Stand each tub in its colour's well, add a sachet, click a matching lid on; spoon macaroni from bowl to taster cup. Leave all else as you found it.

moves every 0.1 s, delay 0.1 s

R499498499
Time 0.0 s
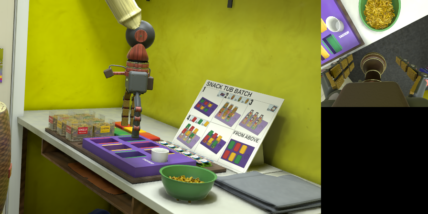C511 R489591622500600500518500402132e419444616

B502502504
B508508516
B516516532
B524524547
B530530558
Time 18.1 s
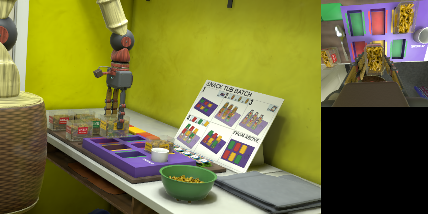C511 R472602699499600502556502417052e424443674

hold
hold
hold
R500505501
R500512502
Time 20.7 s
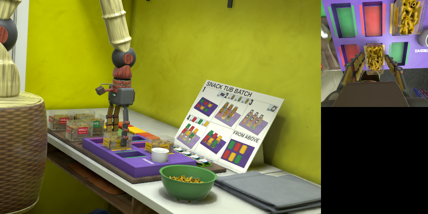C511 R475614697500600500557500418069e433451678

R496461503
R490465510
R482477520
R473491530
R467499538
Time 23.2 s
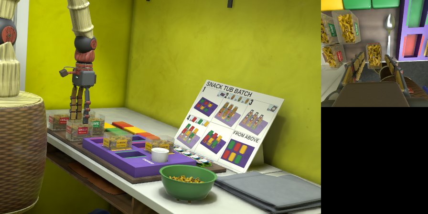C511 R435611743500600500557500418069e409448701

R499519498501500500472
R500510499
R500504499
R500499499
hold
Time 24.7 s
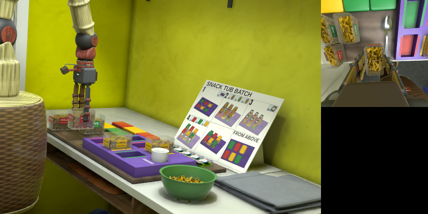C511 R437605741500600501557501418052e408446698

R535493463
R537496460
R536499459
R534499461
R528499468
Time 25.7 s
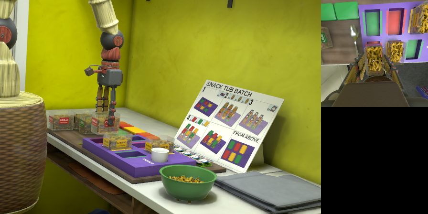C511 R462602715500600501557501418052e418443682

hold
hold
R500498498
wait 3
R500506499
R500512500
R500516501
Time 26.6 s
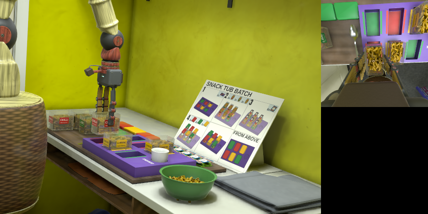C511 R462603715500600501557501418052e419444683

R501514501
R500513500
R499512499
R499513499
R500514499
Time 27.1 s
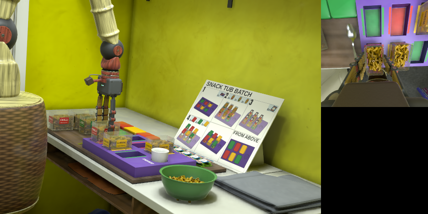C511 R462611715500600500557500418052e424449687

R500509499
hold
hold
R499500498500500500517
hold
hold
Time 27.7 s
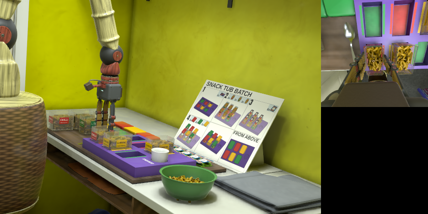C511 R462615716500600500557500418052e426451688

hold
hold
R500498499
R500496499
R500485499
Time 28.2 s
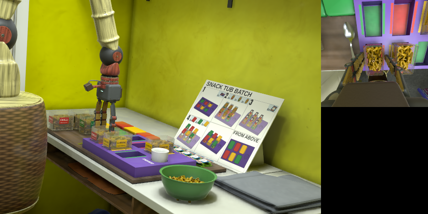C511 R462616715500600500557500418069e427452688

R499473499
R497462502
R492460507
R483471520500500500500
R474486531
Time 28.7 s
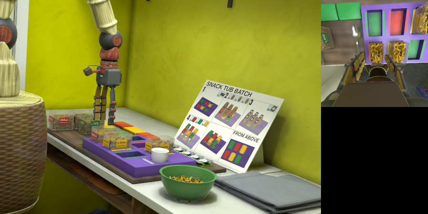C511 R460601718500600501557500418069e418443683

R466498540
R463501545
R461502546
R460502546
R460502546
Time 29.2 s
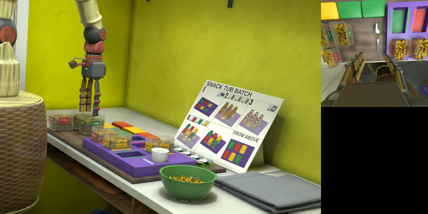C511 R443600739501600499557499418069e409443692

R460503546
R461503546
R461503546
R462502546
R463502543
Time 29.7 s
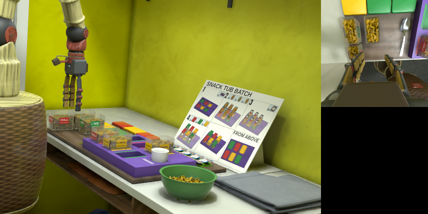C511 R423602763501600500557499418069e400447705

R470501535
R478501524
R488500512
R496499504
hold
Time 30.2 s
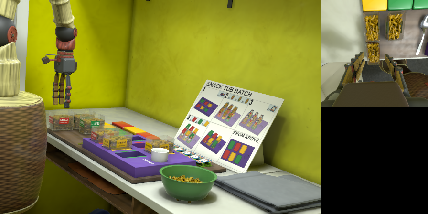C511 R412603777501600500557499418069e394451714

hold
R499508500
R499518501
R499525501
R500525501
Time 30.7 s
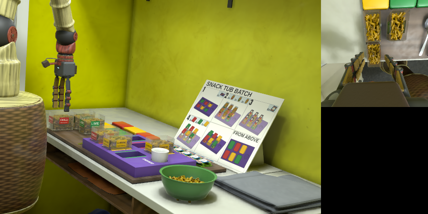C511 R412608777500600500557500418069e395453717

R500523499
R499519497501500500472
R499511498
R500504498
R500500499
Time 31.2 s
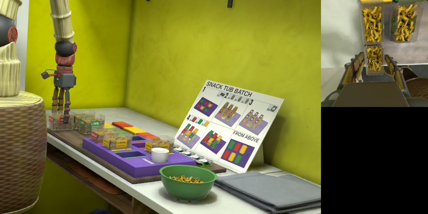C511 R412618778500600501557500418069e397460723

hold
hold
hold
hold
hold
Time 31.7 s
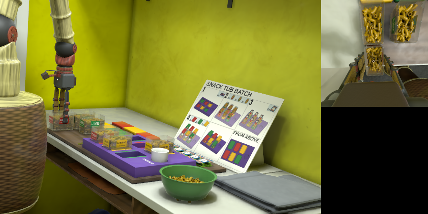C511 R412619778500600501557501418053e397460723

R500486499
R500472499
R500456499
R500448498
R503447497
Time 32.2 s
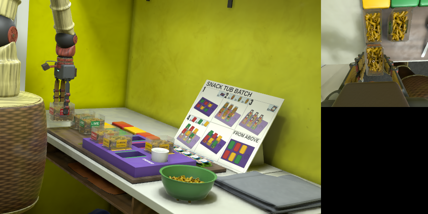C511 R412607778500600501557501418052e395454717

R508453493
R519468485
R531482476
R540493469
R545497465
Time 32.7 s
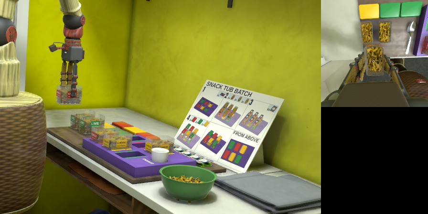C511 R421590771500600501557501418052e396443704

R546498464
R546498464
R545498464
R546498465
R546499464
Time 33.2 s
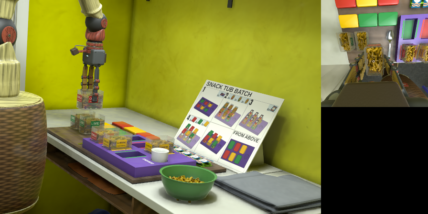C511 R444590753499600501557502418052e405442695

R547499464
R547499464
R546498464
R546498464
R547498465
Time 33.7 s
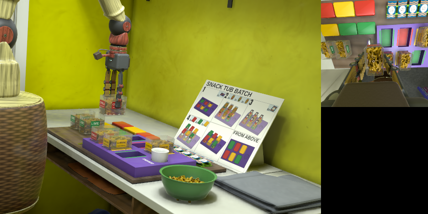C511 R468590735499600502557502418052e416442688

R547498465
R546499465
R545500465
R542503467
R533513474
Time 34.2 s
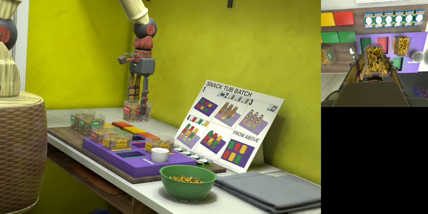C511 R491591718499600502557502418052e427445682

R521524483
R510528492
R503525498
R499514500
hold
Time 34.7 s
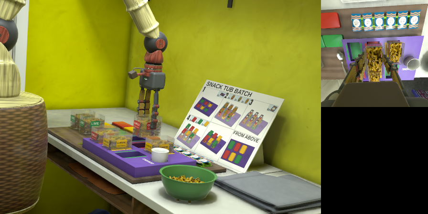C511 R499602712499600501557501418052e438452681

R499498499
hold
R500500499
R499506501
R499512502
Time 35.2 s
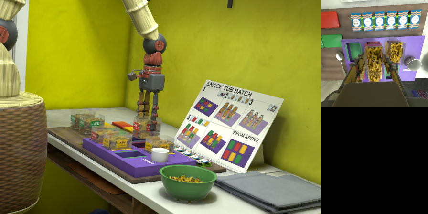C511 R499603712500600501557501418052e438453682

R498515502
R498514502
R498513500
R499512500
R500513499
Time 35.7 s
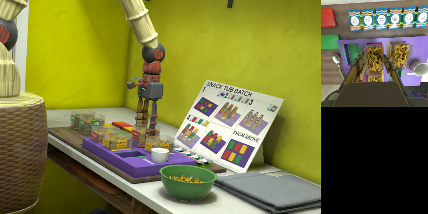C511 R499611713500600501557501418052e442457684

R500514499
R500509499
hold
hold
R498500499500500500517
hold
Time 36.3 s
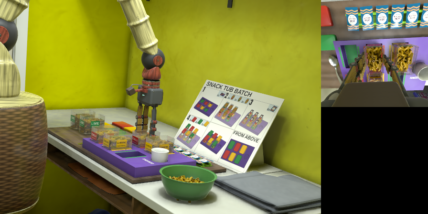C511 R499616713500600501557501418052e444460686

hold
hold
hold
hold
R500496499
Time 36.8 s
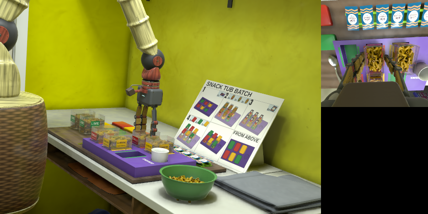C511 R499616713500600501557501418069e444461686

R500486499
R499474499
R497463501
R494460505
R486469515
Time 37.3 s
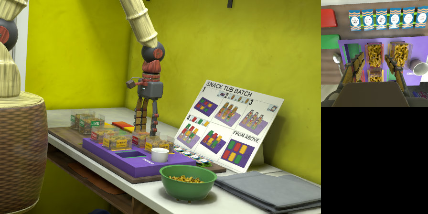C511 R498608713500600501557501418069e440455684

R477483526
R468495534
R464500538
R462502539
R463501539
